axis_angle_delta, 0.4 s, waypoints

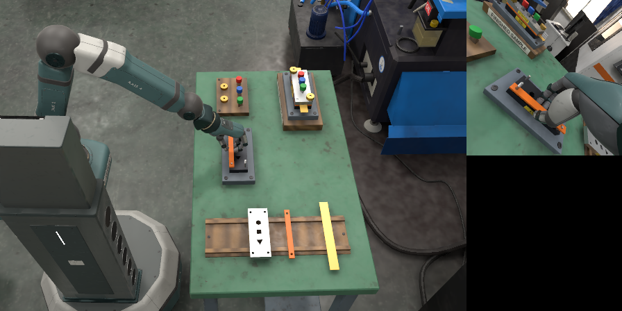R 110 -493 54, -1 -2 -100, 9 -100 1, 12, tips 15 32 124, 23 59 125, 6 58 125. Base. Camera -764 -505 1171, 60 0 -80, 2 -100 1

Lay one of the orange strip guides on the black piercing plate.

position: 0.0 0.0 -0.3; rotation: 0.48 0.87 0.11 0.1; gripper: 2.0; thumb: 0.0 -0.4 0.0; index: 0.0 0.4 0.0; middle: 0.0 0.5 0.0
base: 0.0 0.0 0.0
